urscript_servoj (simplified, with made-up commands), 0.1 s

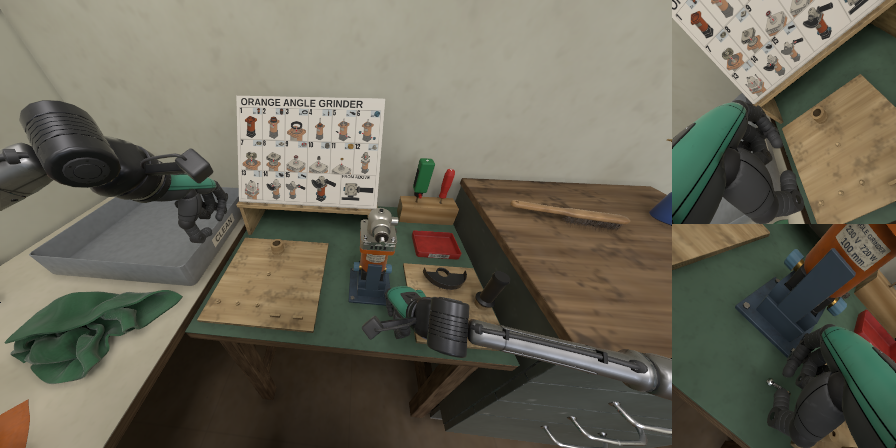R joints 54 59 -78 131 20 -71 74, 411 -131 12, 1 0 -100, 100 10 1, 6, tips 17 32 107, 18 62 108, 6 43 74, -10 40 66, -21 39 60. L joints 67 70 -44 129 64 -84 47, 470 225 243, 0 0 -100, -100 9 0, 15, tips 17 -26 106, 17 -69 107, 6 -44 74, -10 -40 66, -21 -39 59. Torso joints 227. Base. Head 0 31. Camera 154 0 518, 77 0 -64, 0 -100 0
right: servoj([0.9391, 1.0311, -1.3693, 2.2890, 0.3413, -1.2391, 1.2918])
right: rq_move(240)
right: set_thumb([0.017, 0.032, 0.107])
right: set_index([0.018, 0.062, 0.108])
right: set_middle([0.006, 0.043, 0.074])
right: set_ring([-0.010, 0.040, 0.066])
right: set_little([-0.021, 0.039, 0.060])
left: servoj([1.1705, 1.2142, -0.7705, 2.2477, 1.1237, -1.4637, 0.8141])
left: rq_move(214)
left: set_thumb([0.017, -0.026, 0.106])
left: set_index([0.017, -0.069, 0.107])
left: set_middle([0.006, -0.044, 0.074])
left: set_ring([-0.010, -0.040, 0.066])
left: set_little([-0.021, -0.039, 0.059])
set_torso([0.227])
set_base([0.000, 0.000, 0.0000])
set_head([0.0002, 0.5489])

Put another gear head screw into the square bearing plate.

right: servoj([0.9265, 1.0260, -1.3750, 2.2774, 0.3239, -1.2293, 1.2976])
right: set_ring([-0.009, 0.040, 0.066])
right: set_little([-0.020, 0.039, 0.059])
left: rq_move(213)
left: set_thumb([0.017, -0.025, 0.106])
